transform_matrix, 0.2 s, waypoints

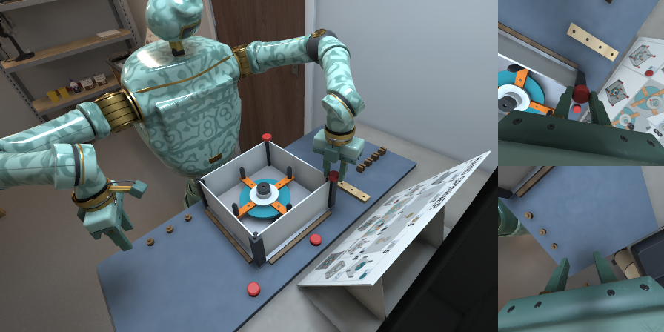R 421 -373 1000, 0 -1 -100, 94 -35 0, 46. L 598 136 956, 0 0 -100, 97 25 0, 30. Base. Camera 893 -313 1452, -65 40 -65, 62 78 -13
right matrix: 0.349 0.937 -0.002 0.421 0.937 -0.349 -0.005 -0.373 -0.006 0.000 -1.000 1.000; gripper: 0.046
left matrix: -0.252 0.968 -0.001 0.598 0.968 0.252 -0.004 0.136 -0.003 -0.002 -1.000 0.956; gripper: 0.030
base: 0.000 0.000 0.000

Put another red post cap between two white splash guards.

left matrix: -0.251 0.968 0.000 0.598 0.968 0.251 -0.004 0.136 -0.004 -0.001 -1.000 0.955; gripper: 0.000
